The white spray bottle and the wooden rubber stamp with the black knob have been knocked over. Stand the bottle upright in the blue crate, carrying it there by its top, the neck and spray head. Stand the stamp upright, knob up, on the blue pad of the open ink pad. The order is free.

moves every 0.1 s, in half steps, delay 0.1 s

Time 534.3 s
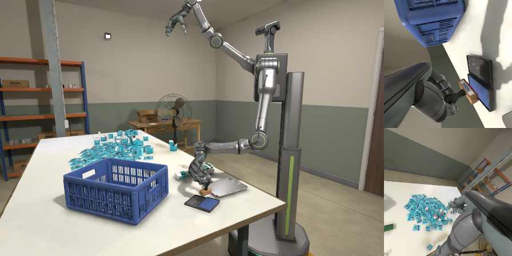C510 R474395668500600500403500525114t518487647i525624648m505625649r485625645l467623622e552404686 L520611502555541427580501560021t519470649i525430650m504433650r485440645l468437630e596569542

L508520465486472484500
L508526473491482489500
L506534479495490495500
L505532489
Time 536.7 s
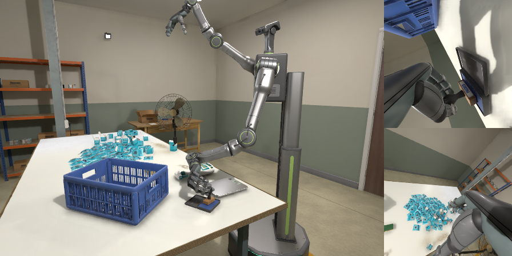C510 R474395668500600500403500525114t518487647i525624648m505625649r485625645l467623622e552404686 L522619495569529434569500572020t516470648i526432649m504432650r485440645l468437630e580565544

Lt500501500i500499500m500499500
Lr500499500l500499500
L504496501i500499500r500498500l500498500
Lt501500500i500499500m500499500
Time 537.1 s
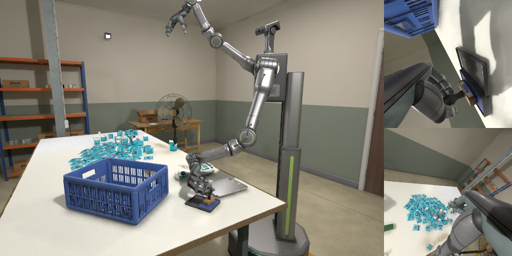C510 R474395668500600500403500525114t518487647i525624648m505625649r485625645l467623622e552404686 L522620494569529434569500572024t516472649i526430650m504431650r485439645l468436630e580565543

Lt501502500i500497500m500497500r500497500l500497500
Lt501505499i500492499m500492499r500492500l500493500
Lt501506499i500487499m500487499r500491499l501491500
Lt501506500i499487500m501486499r500487500l500483500
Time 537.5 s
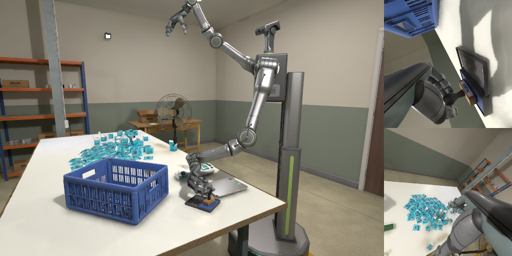C510 R474395668500600500403500525114t518487647i525624648m505625649r485625645l467623622e552404686 L522619494569529434569500572032t517475648i526425649m504426650r485433644l468431630e580565543

Lt501506500i499488500m501488499r500484500l499482500
Lt501508500i500490500m501489500r500480501l500485500
Lt500509500i500490500m500490500r500486501l499484500
Lt500506500r500487500l500490500
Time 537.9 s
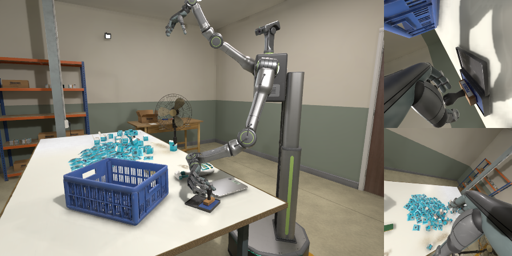C510 R474395668500600500403500525114t518487647i525624648m505625649r485625645l467623622e552404686 L522619494569529434569500572056t518483648i525410649m505410649r485413645l468411630e580565543

Lt500502500l499493500
Lt500499500
Lt500498500
Lt500497500
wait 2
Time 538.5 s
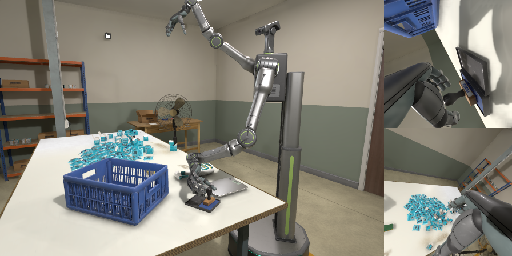C510 R474395668500600500403500525114t518487647i525624648m505625649r485625645l467623622e552404686 L522619494569529434569500572062t518485648i525405649m505405649r485404645l467402630e580565543

L501494502
L493484510
L481470524
L466454540504504499500
L458444555509506498500
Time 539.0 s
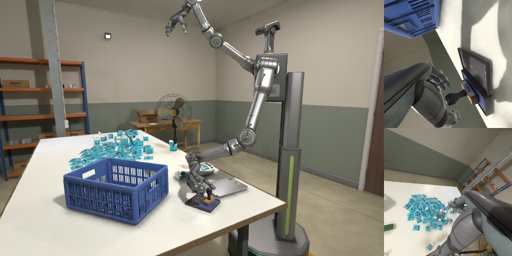C510 R474395668500600500403500525114t518487647i525624648m505625649r485625645l467623622e552404686 L521617496569529434569500572062t518484648i525405649m505405649r485404645l467402630e580565544

L460446559518512497500
L469456560526518495500
L479468559533524495500
L484474558535526495500
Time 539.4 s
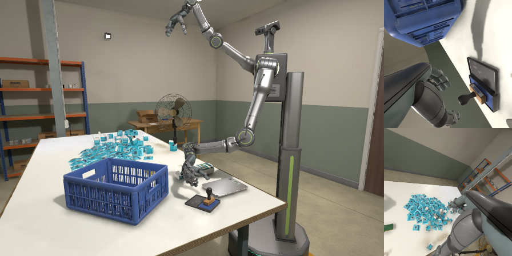C510 R474395668500600500403500525114t518487647i525624648m505625649r485625645l467623622e552404686 L513609505565534432574492567062t518484648i525405649m505405649r485404645l467402630e579566546

L485478560537526494500
L483480562537526494500
L483484562537524494500
L483486562535524493500
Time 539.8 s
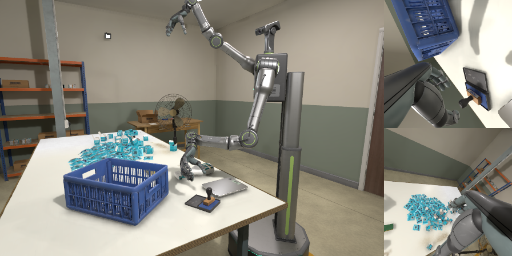C510 R475395668500600500403500525114t518487647i525624648m505625649r485625645l467623622e552404686 L509606515556547431583476551062t518484648i525405649m505405649r485404645l467402630e583567545

L483488560535524493500
L485488562537524496500
L485490560537524496500
L485492560537524494500
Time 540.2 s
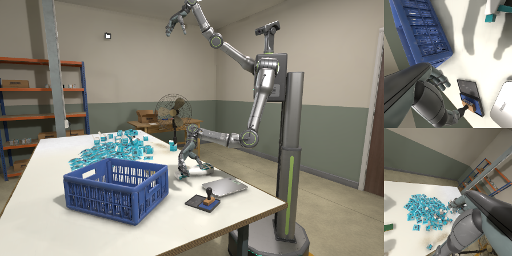C510 R474395668500600500403500525114t518487647i525624648m505625649r485625645l467623622e552404686 L505605526547559435588464531062t518484648i525405649m505405649r485404645l467402630e584567545

L483492560537526494500
L481492559539524494500
L481494559539524494500
L482494557537524494500
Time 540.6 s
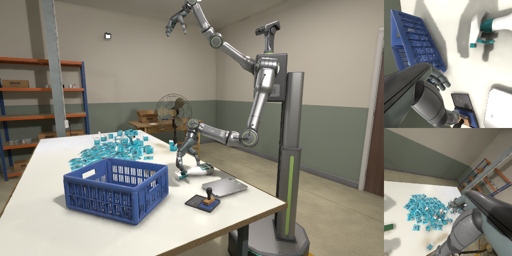C510 R474395668500600500403500525114t518487647i525624648m505625649r485625645l467623622e552404686 L502604537540571442590457508062t518484648i525405649m505405649r485404645l467402630e582566542

L481496559537524494500
L482496557537524494500
L481498559539524494500
L482502557539524494500
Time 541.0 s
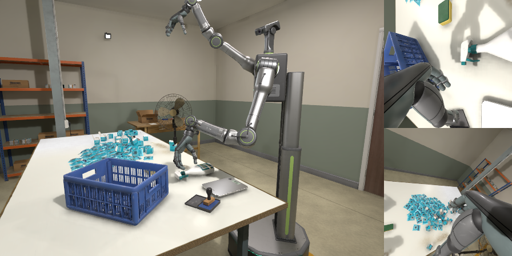C510 R474395668500600500403500525114t518487647i525624648m505625649r485625645l467623622e552404686 L498604548535581453587454485062t518484648i525405649m505405649r485404645l467402630e579563539

L480504557539524494500
L482506557539524494500
L480508557539524494500
L480512555538524496500
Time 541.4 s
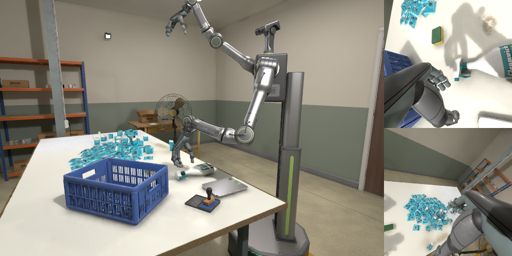C510 R474395668500600500403500525114t518487647i525624648m505625649r485625645l467623622e552404686 L494605559532589467581457461062t518484648i525405649m505405649r485404645l467402630e575561536

L480516555537524494500
L481520553537524494500
L481522553539524494500
L482526549539522494500
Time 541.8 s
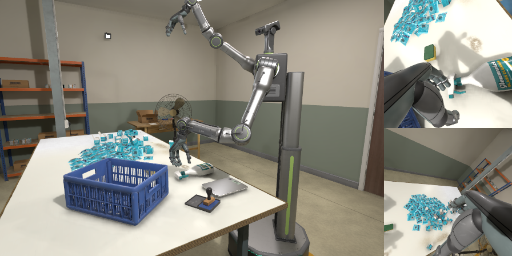C510 R474395668500600500403500525114t518487647i525624648m505625649r485625645l467623622e552404686 L490608569531593483572465440062t518484648i525405649m505405649r485404645l467402630e570559536

L483528547537522496500
L484532543535522495500
L485532539532520497500
L488530534530518496500
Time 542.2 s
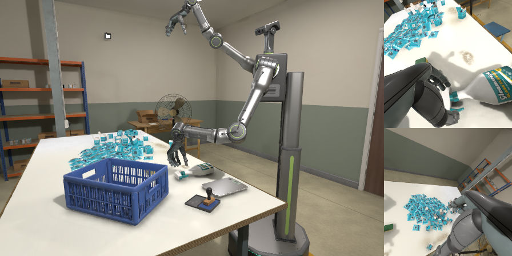C510 R474395668500600500403500525114t518487647i525624648m505625649r485625645l467623622e552404686 L487613578533594499561477424062t518484648i525405649m505405649r485404645l467402630e564557538

L492524529524514496500
L493520523519512497500
L496512515
hold
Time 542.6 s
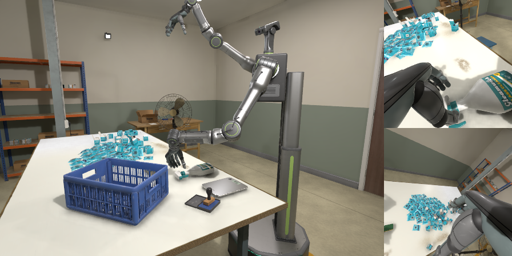C510 R474395668500600500403500525114t518487647i525624648m505625649r485625645l467623622e552404686 L485619584536593510552489415062t518484648i525405649m505405649r485404645l467402630e558554541

L501498502502500501500
hold
hold
L512520501499502502500
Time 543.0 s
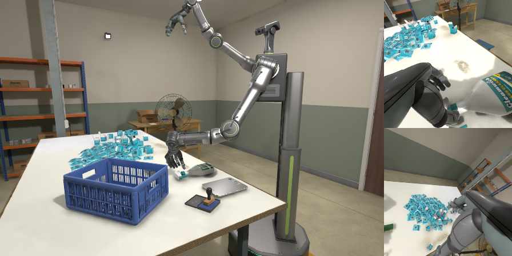C510 R474395668500600500403500525114t518487647i525624648m505625649r485625645l467623622e552404686 L484619585537592512551491414062t518484648i525405649m505405649r485404645l467402630e557554542

L522542502
L528556504500504500500
L526554505
L521546506
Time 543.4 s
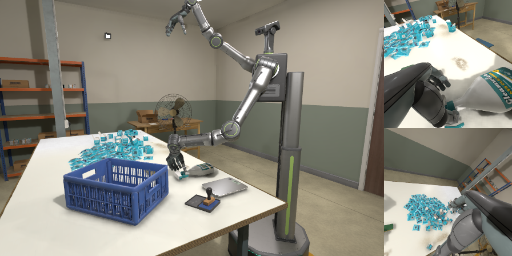C510 R474395668500600500403500525114t518487647i525624648m505625649r485625645l467623622e552404686 L487625585536592511550491414062t518484648i525405649m505405649r485404645l467402630e558555543

L519536507
L513520504499500502500
hold
hold
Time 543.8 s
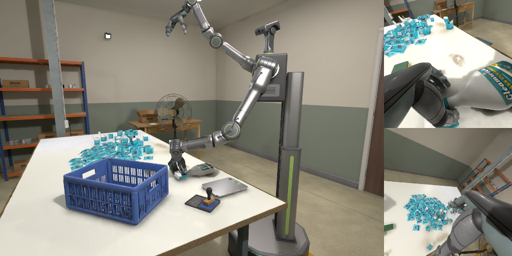C510 R474395668500600500403500525114t518487647i525624648m505625649r485625645l467623622e552404686 L489632586536593512549492413062t518484648i525405649m505405649r485405644l467402630e559556546

hold
L506502500499500498500t500498500i500502500m500502500r500501501
L504496501498500499500t500495500i500505500m500505500r500504501l500503500
L504484501496500505500m500505500
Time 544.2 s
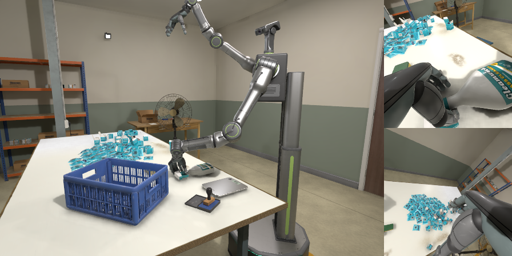C510 R474395668500600500403500525114t518487647i525624648m505625649r485625645l467623622e552404686 L489632586534593512549493413061t518484648i525405649m505405649r486405644l467402630e560557545

L506468502492500512500t500495500i500505500m500505500r499504501l500503500
L507446504488500521500t500501500i500505500m500505500r499505500l500503500
L510432503483500531500i500505500m500505500r500505500l500503500
L511424505480500536500i500505500m500505500r500505500l500503500
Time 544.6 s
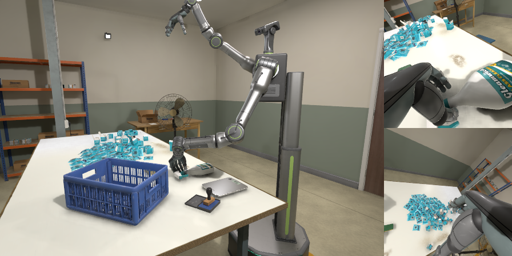C510 R474395668500600500403500525114t518487647i525624648m505625649r485625645l467623622e552404686 L489628586528596508550493414050t518479648i525411649m505411649r485410645l467405630e565559543

L511422505478500540500i500505500m500505500r501500500l500504500
L510422507478500540500i500505500m500505500r500498500
L510426507477500539500i500505500m500505500l500504500
L510430507477500539500i500505500m500505500l500504500
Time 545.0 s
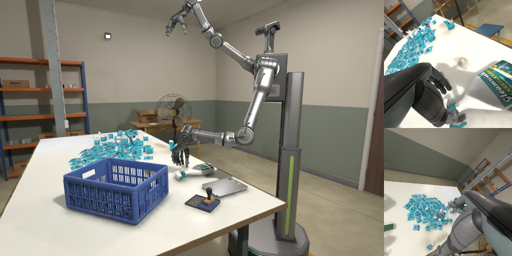C510 R474395668500600500403500525114t518487647i525624648m505625649r485625645l467623622e552404686 L490615586506600496552493415046t518482648i525417649m505418649r485412645l467410630e578563540

L509434507476498541500i500505500m500505500l500504500
L509438507476496541500i500506500m500505500l500504500
L509442505476494541500i500506500m500505500l500505500
L508448502477492539500i500506500m500505500l500505500
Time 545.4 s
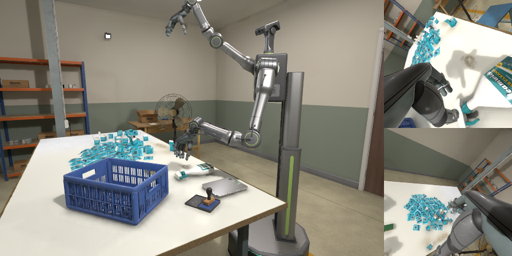C510 R474395668500600500403500525114t518487647i525624648m505625649r485625645l467623622e552404686 L490603586482597482554495416040t518482648i525424649m505424649r485411645l467414630e588568544

L502452499475490539500i500506500m500505500l500505500
L496458493475490539500i500506500m500505500l500506500
L487462486472490540500i500506500m500505500l500506500
L480464476472488540500i500506500m500505500l500506500
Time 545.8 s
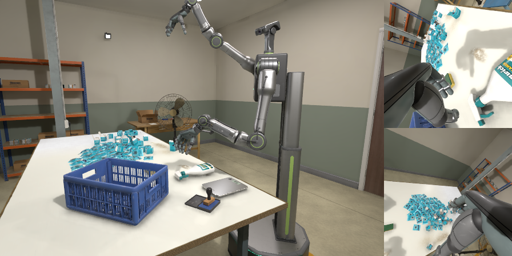C510 R474395668500600500403500525114t518487647i525624648m505625649r485625645l467623622e552404686 L489594585461586467560497420033t518482648i525431650m505430649r485411645l467421630e598572553

L471458469471488537500i500506500m500505500l500506500
L462446458471486537500m500505500l500506500
L453434452471486537500t500494500i500502499m500501500l500507500
L447422446471486536500t501485499i500506498m500502499r500501500l500508500
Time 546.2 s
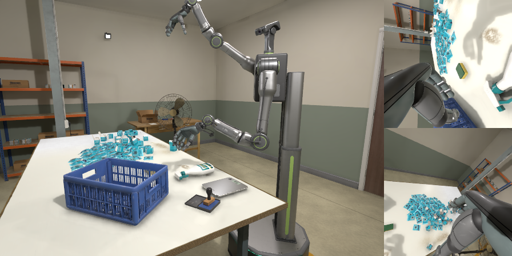C510 R474395668500600500403500525114t518487647i525624648m505625649r485625645l467623622e552404686 L483587579447569451566498425027t518482648i525438650m505436649r485411645l467429630e603573559

L442412440472486532500t500494500i500501500m500502500r500502500l500502500
L439408435473486528500t500495500m500503500r500505500l500503499
L435406434476486525500t500497500r500505500
L436406432479486521500t500493500r500505500
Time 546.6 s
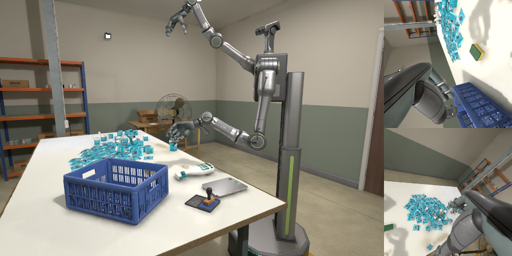C510 R474395668500600500403500525114t518487647i525624648m505625649r485625645l467623622e552404686 L473572568440549437573500431016t518473648i525440649m505438649r485413645l467434630e597572556

L434406432483486516500t500493500r500505500l500501500
L433406429489486511500t500493500r500505500
L431408429492486506500t500493500r500505500
L428410424495486505500t500494500r500505500
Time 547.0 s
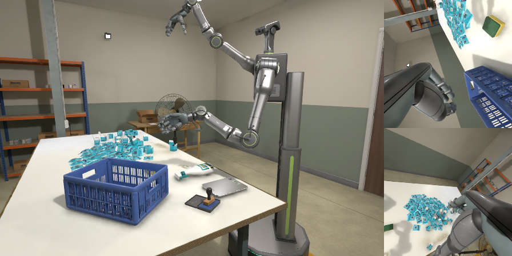C510 R474395668500600500403500525114t518487647i525624648m505625649r485625645l467623622e552404686 L462555555441537428578501437008t518465648i525440649m505439649r485420645l467436630e583567546

L427418421498486501500t499494500r500505500
L424428416499486502500t499495500r500505500
L419442413499486502500t500495500r500505500
L416462408499486502500t500495500r500505500
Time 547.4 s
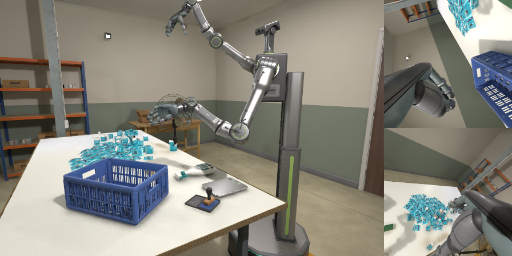C510 R474395668500600500403500525114t518487647i525624648m505625649r485625645l467623622e552404686 L448541541447534422583501444000t518458648i525440649m505439649r485426645l467436630e566555533

L412478407498484501500t500495500r500505500
L411494404498484501500t500495500r500505500
L414508407498484501500t501493498i500504498m500502499r500506500
L425540419499488502500t502481492i499511495m500505497r500507500
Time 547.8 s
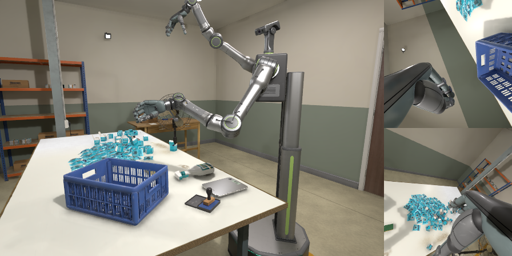C510 R474395668500600500403500525114t518487647i525624648m505625649r485625645l467623622e552404686 L433537524455533417588501453000t518453648i525439650m505439649r485432645l467436630e553544526

L443576438499492502500t503477490i499513494m500506497
L467610464t502486495i499508497m500503499
L486626484t501497499i499504499m501500500
L501632498t500501500i499501500m500499501
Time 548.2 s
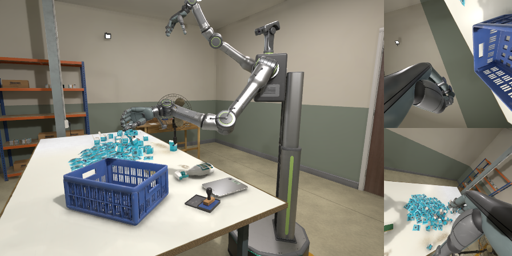C510 R474395668500600500403500525114t518487647i525624648m505625649r485625645l467623622e551404686 L421547511461533414591501459000t517449647i526439649m504442648r485439645l467436630e548540527

L505628504i500502499m500499500
L504614507
L505600505
L505580505
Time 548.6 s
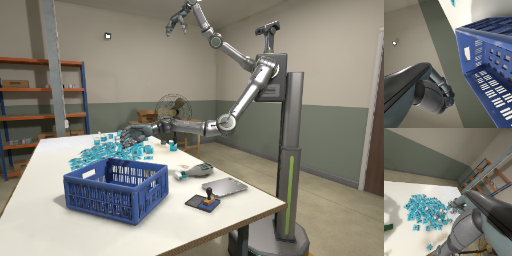C510 R474395668500600500403500525114t518487647i525624648m505625649r485625645l467623622e551404686 L421569510461533414591502459000t517451647i525439649m505440648r485439645l467436630e550546534

L505560504
L503534503
L503514503
hold
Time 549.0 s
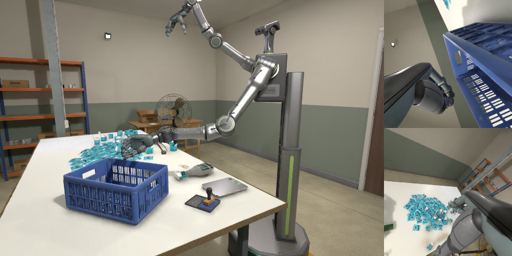C510 R474395668500600500403500525114t518487647i525624648m505625649r485625645l467623622e552404686 L421581510460532414591501458000t517451647i526439649m505440648r485439645l467436630e550547538

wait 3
Li499502499
L504494501t501497500i499503499
L506490502
hold
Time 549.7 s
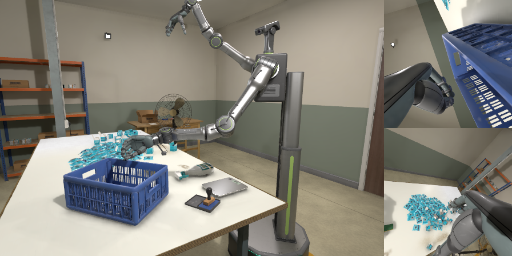C510 R474395668500600500403500525114t518487647i525624648m505625649r485625645l467623622e552404686 L421582510460533414591501458000t517451647i525439649m505440648r485439645l467436630e550547538

Lt501498499
hold
hold
hold
L496478513505502495500i500502499m500499500r500499500l500499500
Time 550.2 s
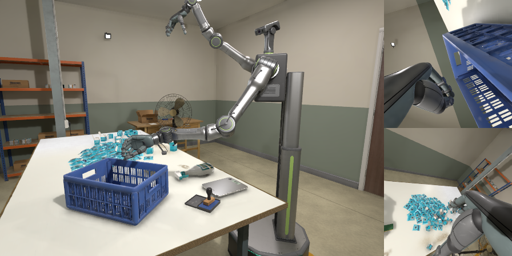C510 R474395668500600500403500525114t518487647i525624648m505625649r485625645l467623622e552404686 L421582510460533414591501458000t517451647i525439649m505440648r485439645l467436630e550547538

L490460526511504491500t501508501i500492501m500490502r499490501l498491502
L483434545517506484500t500523502i501478502m499474503r499475501l498477502
L485424560523506477500t501529501i501469500m500472501r500472501l499472501
L495418577526508474500t500526500i500478500m500474499r501474499
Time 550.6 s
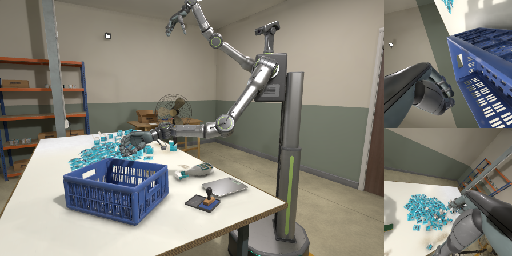C510 R474395668500600500403500525114t518487647i525624648m505625649r485625645l467623622e552404686 L419577514460539417590499457010t518458648i525431650m504430650r484429646l465427632e548546537

L509422594529510471500i499485498m501486498l501488499
L530436600531512469500i499493499l502492498
L546448602531512469500
L562464598531510469500l501497499
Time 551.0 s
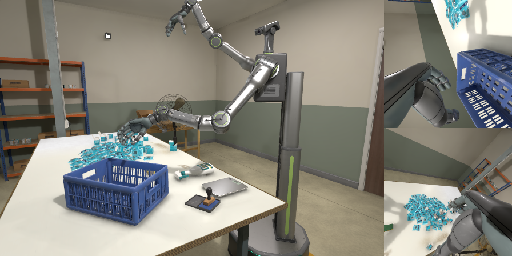C510 R474395668500600500403500525114t518487647i525624648m505625649r485625645l467623622e552404686 L420565529464558427587492451060t518484648i525406649m505405649r485404645l466404631e543541536

L570478597531510469500
L578492593532508467500
L583506590532510467500
L584520584532508467500
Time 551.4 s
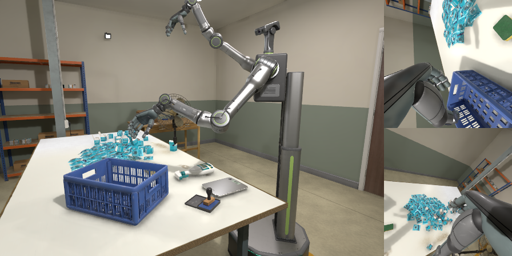C510 R474395668500600500403500525114t518487647i525624648m505625649r485625645l467623622e552404686 L431561547471576442581487443062t518485648i525404649m505404649r485403645l467401630e542540536

L586534578532508467500
L584548569532508467500
L582558563532510467500
L580570556532510467500
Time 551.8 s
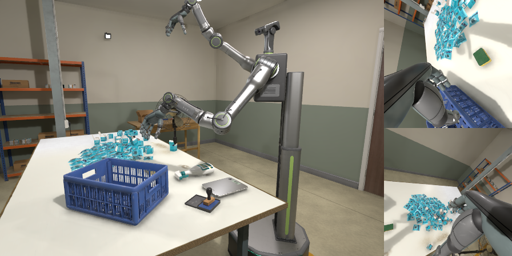C510 R474395668500600500403500525114t518487647i525624648m505625649r485625645l467623622e552404686 L446567562483589458575484435062t518485648i525404649m505404649r485403645l467401630e545543536

L578580549532508467500
L575586544532508467500
L572592539532508467500
L569596534531510469500
